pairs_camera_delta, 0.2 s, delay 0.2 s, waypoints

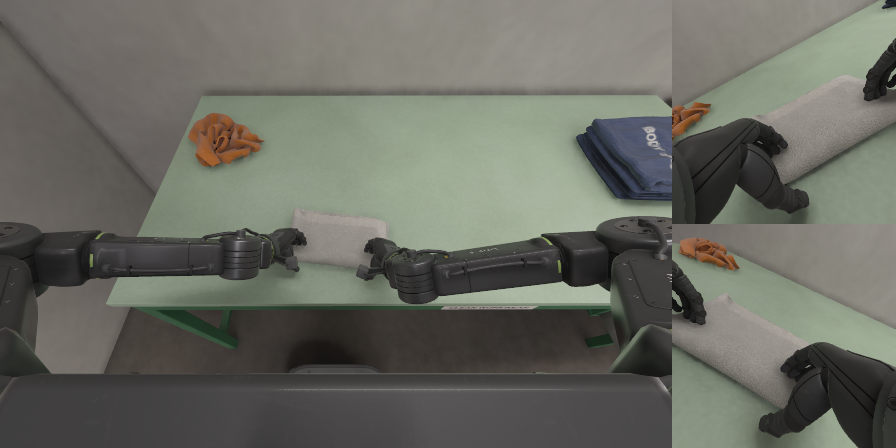R 77 92 631, -31 50 81, 12 -82 56, 58, tips 13 4 105, 18 75 106, 3 75 106, -10 76 102, -23 76 92. L -89 74 642, 30 56 77, -12 82 -56, 58, tips 13 -4 104, 18 -75 106, 3 -75 105, -10 -75 102, -23 -73 92. Base. Head 0 57. Camera 1411, 0 -54 -84

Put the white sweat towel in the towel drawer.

R: position x=+0 y=+46 z=-30 rotation rx=+1.1 ry=-1.4 rz=-2.2 grip=-1 thumb thumb_x=+0 thumb_y=+0 thumb_z=+0 index index_x=+0 index_y=+0 index_z=+0 middle middle_x=+0 middle_y=-1 middle_z=-1 ring ring_x=+0 ring_y=-1 ring_z=+0 little little_x=+0 little_y=+1 little_z=+0 | L: position x=+0 y=+51 z=-32 rotation rx=+1.0 ry=-1.4 rz=-2.6 grip=-1 thumb thumb_x=+0 thumb_y=+0 thumb_z=+0 index index_x=+0 index_y=+0 index_z=+0 middle middle_x=+0 middle_y=+1 middle_z=+0 ring ring_x=+0 ring_y=+1 ring_z=+0 little little_x=-1 little_y=-3 little_z=-1 | base forward=+0 left=-1 turn_left=+0.0
